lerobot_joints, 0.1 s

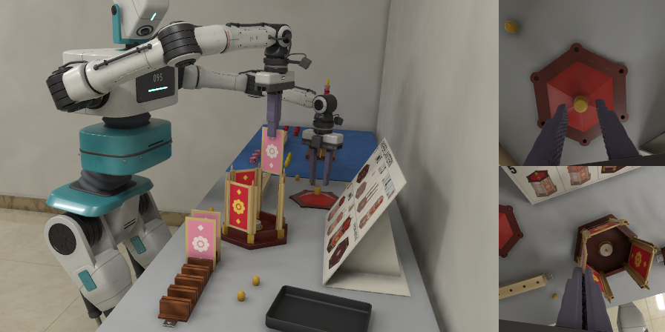R joints 113 -3 -98 63 114 -93 80, 480 57 282, 0 0 -100, -27 -96 0, 2. L joints 81 44 -88 69 85 -84 -80, 563 331 72, 0 0 -100, 96 -27 0, 40. Torso joints 315. Base. Camera 869 -1168 559, -33 90 -28, 93 36 3
{"right_j1.pos": 112.9, "right_j2.pos": -2.7, "right_j3.pos": -97.7, "right_j4.pos": 62.9, "right_j5.pos": 114.4, "right_j6.pos": -92.8, "right_j7.pos": 80.2, "right_grip.pos": 1, "left_j1.pos": 81.1, "left_j2.pos": 43.8, "left_j3.pos": -87.8, "left_j4.pos": 69.1, "left_j5.pos": 85.4, "left_j6.pos": -84.0, "left_j7.pos": -80.2, "left_grip.pos": 31, "t1.pos": 315.2, "forward.pos": 0.0, "left.pos": 0.0, "turn_left.pos": 0.0}

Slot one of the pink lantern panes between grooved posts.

{"right_j1.pos": 111.7, "right_j2.pos": -2.4, "right_j3.pos": -98.1, "right_j4.pos": 64.1, "right_j5.pos": 113.5, "right_j6.pos": -91.5, "right_j7.pos": 80.7, "right_grip.pos": 0, "left_j1.pos": 81.1, "left_j2.pos": 43.7, "left_j3.pos": -87.8, "left_j4.pos": 69.0, "left_j5.pos": 85.5, "left_j6.pos": -84.0, "left_j7.pos": -80.2, "left_grip.pos": 31, "t1.pos": 315.1, "forward.pos": -0.2, "left.pos": 0.0, "turn_left.pos": 0.0}
